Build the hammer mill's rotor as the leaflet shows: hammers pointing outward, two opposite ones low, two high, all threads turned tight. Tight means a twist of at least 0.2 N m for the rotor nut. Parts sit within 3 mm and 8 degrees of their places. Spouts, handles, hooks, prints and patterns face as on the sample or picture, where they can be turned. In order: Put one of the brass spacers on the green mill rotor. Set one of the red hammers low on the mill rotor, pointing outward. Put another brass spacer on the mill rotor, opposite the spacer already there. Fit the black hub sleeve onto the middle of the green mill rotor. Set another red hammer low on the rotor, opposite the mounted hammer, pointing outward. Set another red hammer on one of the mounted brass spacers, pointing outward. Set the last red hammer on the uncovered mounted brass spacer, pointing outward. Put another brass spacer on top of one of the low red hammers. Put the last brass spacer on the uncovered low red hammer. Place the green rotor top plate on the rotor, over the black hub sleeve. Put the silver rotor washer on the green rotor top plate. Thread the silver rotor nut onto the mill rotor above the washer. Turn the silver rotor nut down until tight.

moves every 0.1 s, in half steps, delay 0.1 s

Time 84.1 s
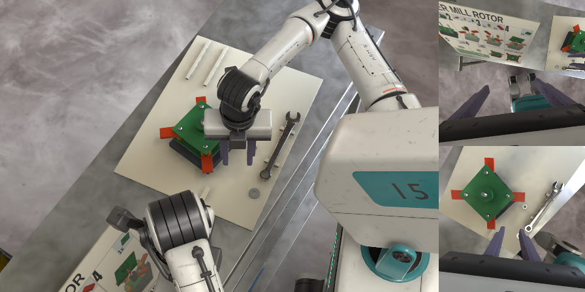C561 R501782400500600501600500499040e549727456 L481718315500600500524500597128e507669247

R533552462498486500500
R520540475498492500500
R511524487500496498500
hold
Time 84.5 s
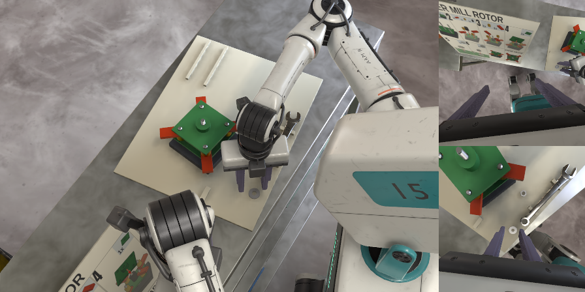C561 R508794391499600500599501510040e547731456 L481718315500600500524500597128e507669247

hold
R500500500
hold
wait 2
R500514500
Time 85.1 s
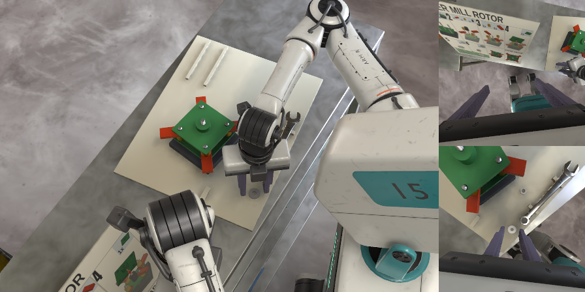C561 R508795391500600500599500511040e546732456 L481718315500600500524500597128e507669247

R500528500
R500526500
R500516500
hold
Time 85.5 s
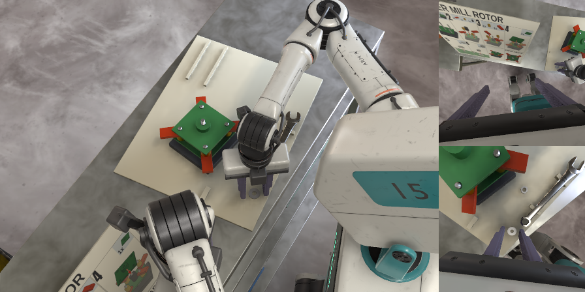C561 R508799391500600500599500511040e546734456 L481718315500600500524500597128e507669247

hold
R500500500500500502481
hold
hold
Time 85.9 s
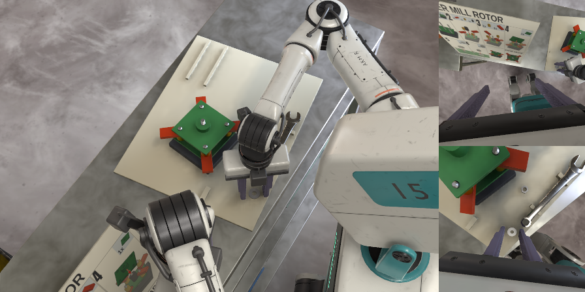C561 R508800391500600500599500511040e546734456 L481718315500600500524500597128e507669247

hold
hold
hold
R496478506500498500500
R489454513500496500500e506474500
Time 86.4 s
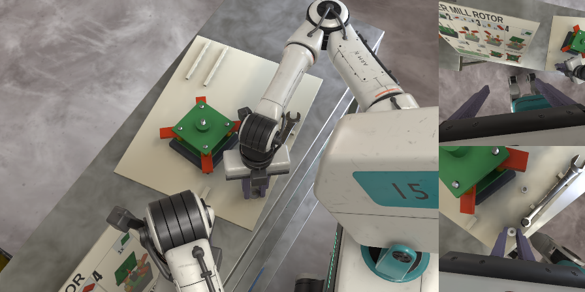C561 R508800391499600500599501511023e546734456 L481718315500600500524500597128e507669247

R476438528500494500500
R463430545500490500500
R454434557500488498500
R448440560500486498500
